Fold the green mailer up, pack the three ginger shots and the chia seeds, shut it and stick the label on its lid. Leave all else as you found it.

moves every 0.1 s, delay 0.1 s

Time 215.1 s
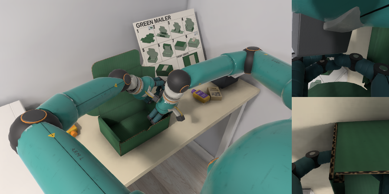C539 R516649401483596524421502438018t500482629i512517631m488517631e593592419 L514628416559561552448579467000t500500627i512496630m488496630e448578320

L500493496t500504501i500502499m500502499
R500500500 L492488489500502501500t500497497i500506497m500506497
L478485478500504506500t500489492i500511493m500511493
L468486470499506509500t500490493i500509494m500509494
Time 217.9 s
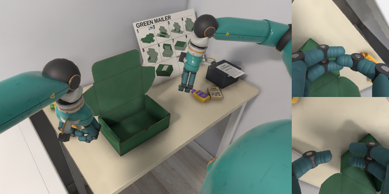C539 R536617414485599506487504401024t500479629i512520631m488520631e618571418 L456616350496599516401495512000t500502627i512498630m488498630e431550272

hold
Li500503498m500503498
R501500499 Lt500497499
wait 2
Lt500498499
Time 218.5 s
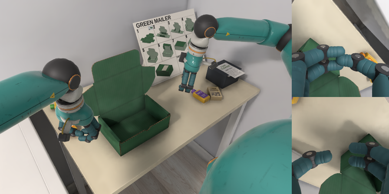C539 R537617414485599506486504401024t500479629i512520631m488520631e619571418 L456616350497599516401495511000t500502627i512498630m488498630e431550272

Li500502498m500502498
Li500503498
Lm500503498
Lt500503504i500498503m500498503
Lt500520516i500479516m500479516
Lt500543522i500450520m500450520
Lt500560515i500441513m500441513
Lt500551503i500457503m500457503
Lt500532496i500475497m500475497
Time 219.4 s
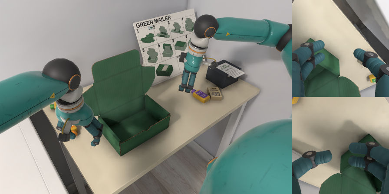C539 R537617414485599506486504401024t500479629i512520631m488520631e619571418 L456616350497599516401495511069t500542650i512455651m488455651e431550272

Lt500515496i500485497m500485497
hold
Li500495498m500495498
Li500498499
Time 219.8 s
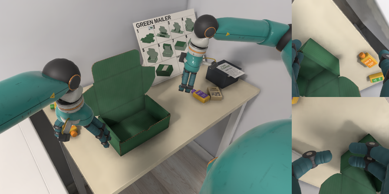C539 R537617414485599506486504401024t500479629i512520631m488520631e619571418 L456616350497599516401495511126t500574646i512428648m488428648e431550272

Rt500496505i500504504m500505504 Lt500501500
Rt500482514i500518514m500519514
Rt500462518i500538517m500538517
Rt500457511i500542511m500542511
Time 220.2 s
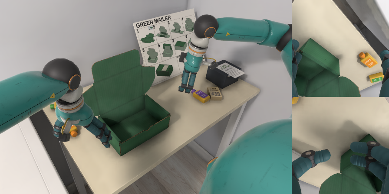C539 R537617414485599506486504401036t500473635i512526637m488526637e619571418 L456616350497599516401495511126t500575646i512426647m488426646e431550272

Rt500467503i500535502m500534502
Rt500480498m500520498
Rt500491498m500509498
Ri500503499
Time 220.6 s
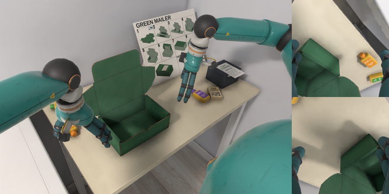C539 R537617414485599506486504401125t500428647i512571647m488571647e619571418 L456616350497599516401495511126t500576646i512426647m488426646e431550272

Rt500502500i500498500m500498500 Lt500497500i500502500m500503500
R504502504499503499500t500511500i500489500m500489500 L493500502499496499500t500489500i500511500m500512500
R510505510499508498500t500512500i500488500m500488500 L484500505497490499500t500488500i500512500m500512500
R514507513499511498500t500510499i500489499m500489499 L480500506496486498500t500490500i500511500m500512500
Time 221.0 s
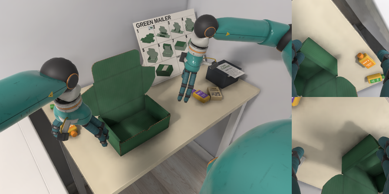C539 R537617414485599506485503401123t500429646i512569647m488569647e619571418 L455616351497599516401495509123t500571646i512430647m488431647e431550272

R514506513498511498500t500507499i500490499m500489499 L480500506496486498500t500493500i500511500m500512500
R514506513498511498500t500506500i500489500m500489500 L480500507496486498500t500494500i500511500m500512500
R514506512498511498500t500505500i500488500m500488500 L480500507496486499500t500494500i500511500m500512500
R514506513499511498500t500506500i500487500m500487500 L480501510497486499500t500494499i500511500m500512500
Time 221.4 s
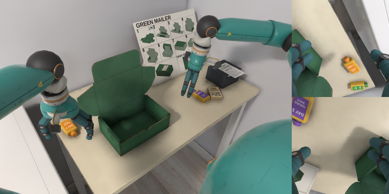C539 R543620420489599505469502405096t500441646i512554646m488554646e623570417 L446616353498600509401499489096t500559646i512445647m488447647e432551275

R513507513499511498500t500508500i500488500m500488500 L482503514498486499500t500493499i500511500m500511500
R513507513498511498500t500508500i500489500m500489500 L482505518498486500500t500492500i500509500m500505500
R514506513498511498500t500509500i500495500m500495500 L483506521498486500500t500491500i500504500m500504500
R514507512499511498500t500509500i500496500m500496500 L484506522498486500500t500490500i500503500m500502500
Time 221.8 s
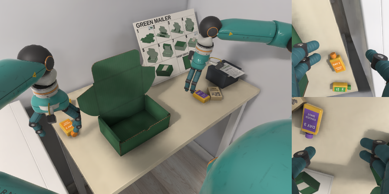C539 R550623427494600504451500413071t500451646i512538646m488539646e627570416 L436618359498600504406499465073t500550646i512459647m488459647e432552282

R514507512499510498500t500509500 L484506523499486500500t500501500m500503500
R514506513498510499500t500499500 L485506523499486500500t500491499i500512498m500511498e508504526
R514506513498511499500t500510499i500489499m500489499 L486507523499486500500t500496500i500501500m500500499e509504527
R514507513499511498500t500505500i500499500m500499500 L491509526499487500500t500487498i500507499m500507499
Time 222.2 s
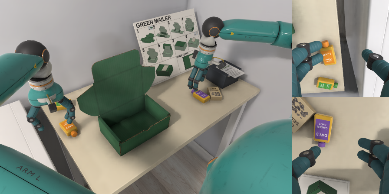C539 R556626432496600502438500422061t500458646i512536646m488536647e630570415 L429620369498600501416499446059t500542645i512465646m488466646e435555293

R513507513499511498500t500513498i500492499m500492499 L497513528499490500500t500499500i500495500m500495501
R513506513498511498500t500501500i500504500m500504500 L504517530500492500500t500502500i500496500
R513506513498511498500t500498500 L510519531501494501500
R509504508499507499500 L509513522501496501500
